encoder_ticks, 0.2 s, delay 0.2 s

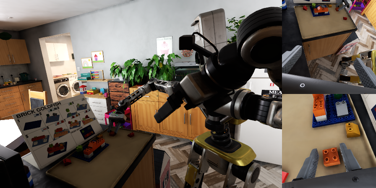R joints 76 98 -101 93 -27 37 -84, 425 -463 946, 66 48 -58, 59 -81 0, 45. L joints 102 48 -60 78 -51 96 -38, 457 171 1283, 1 -74 -68, -100 -5 3, 110. Torso joints 434. Base. Camera 703 417 1413, -49 -84 -25, -85 52 -7
2917,3159,897,3106,1744,2467,1089,45,3208,2589,1361,2938,1464,3141,1620,110,434,0,0,2048

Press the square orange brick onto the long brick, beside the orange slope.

2914,3151,880,3097,1769,2460,1060,45,3208,2589,1361,2938,1464,3141,1620,110,434,0,0,2048
